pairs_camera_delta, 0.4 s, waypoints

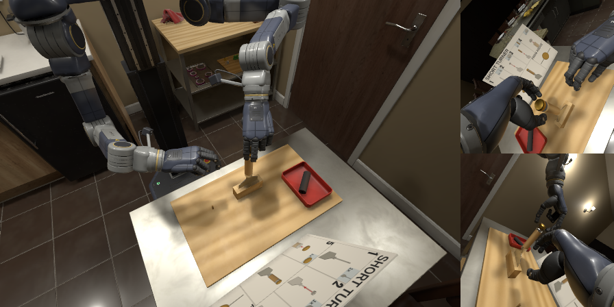R -65 44 666, 60 46 65, 79 -43 -43, 44, tips 15 17 125, 24 76 126, 6 76 126, -10 40 66, -21 39 60. L 55 -12 623, 4 62 78, 1 -78 62, 38, tips 15 -21 124, 24 -73 125, 7 -73 125, -10 -40 66, -22 -39 60. Base. Camera 1521, -4 -62 -78

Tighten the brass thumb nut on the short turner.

R: position x=+0 y=+0 z=+0 grip=+1 thumb thumb_x=+0 thumb_y=+0 thumb_z=+0 index index_x=+0 index_y=+0 index_z=+0 ring ring_x=+0 ring_y=+0 ring_z=+0 little little_x=+1 little_y=+0 little_z=-1 | L: position x=+0 y=+1 z=-1 rotation rx=-1.6 ry=-26.9 rz=-33.3 grip=+1 thumb thumb_x=+0 thumb_y=+0 thumb_z=+0 index index_x=+0 index_y=+0 index_z=+0 middle middle_x=+0 middle_y=+0 middle_z=+0 ring ring_x=+0 ring_y=+0 ring_z=+0 little little_x=+0 little_y=+0 little_z=+0 | base forward=+0 left=+0 turn_left=+0.0
